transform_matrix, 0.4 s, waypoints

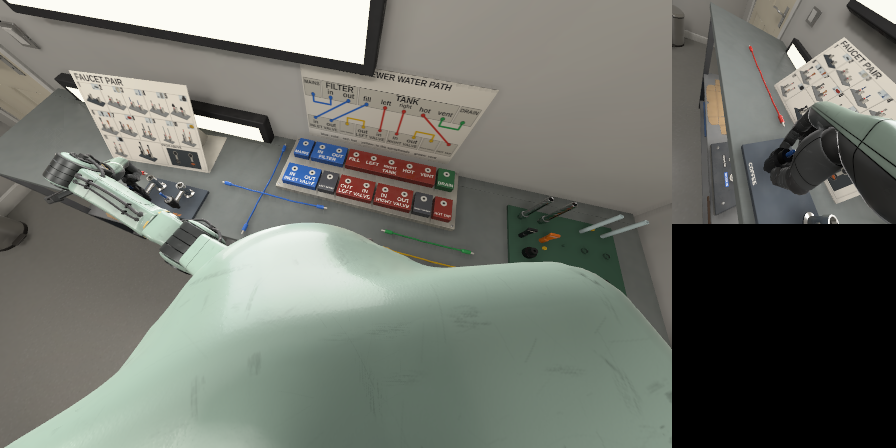R 708 485 990, 0 0 -100, 98 18 0, 17, tips 18 32 149, 21 82 150, 8 53 87, -13 49 78. Base. Camera 86 -20 1641, 38 -14 -91, -34 -94 0
matrix: -0.179 0.984 0.003 0.708 0.984 0.179 0.001 0.485 0.000 0.003 -1.000 0.990; gripper: 0.017; thumb: 0.018 0.032 0.149; index: 0.021 0.082 0.150; middle: 0.008 0.053 0.087; ring: -0.013 0.049 0.078
base: 0.000 0.000 0.000

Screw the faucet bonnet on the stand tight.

matrix: -0.178 0.984 0.002 0.707 0.984 0.178 0.001 0.486 0.001 0.002 -1.000 0.990; gripper: 0.023; thumb: 0.010 0.028 0.148; index: 0.029 0.085 0.150; middle: 0.008 0.053 0.086
